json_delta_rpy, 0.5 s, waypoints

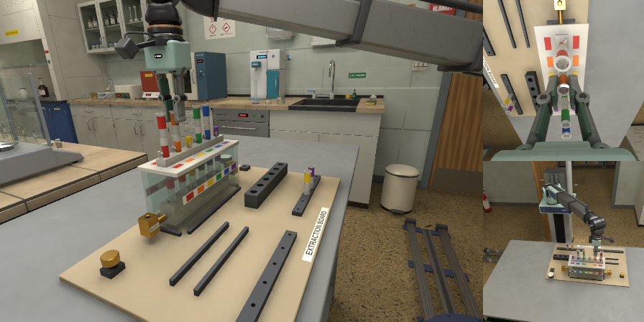R 823 477 1115, 2 -1 -100, 100 0 2, 14. Base. Camera 457 888 1193, 44 -84 -32, -89 -45 -3

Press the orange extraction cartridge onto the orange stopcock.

{"arm": {"position": {"x": 0.1, "y": 0.1, "z": -1.0}, "rotation": {"roll": 0.2, "pitch": 0.3, "yaw": 0.5}, "grip": 0.31}, "base": {"forward": 0.0, "left": 0.2, "turn_left": 0.0}}
